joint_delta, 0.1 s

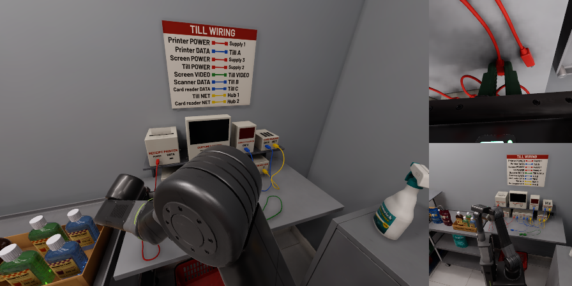R joints -122 38 77 -32 52 74, -133 598 937, 21 45 -87, -90 43 0, 11. Torso joints 350. Base. Head 60 24. Camera -125 82 1426, 46 79 -41, 86 -51 0

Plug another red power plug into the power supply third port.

R496491506501505502489 B500500500 E499500
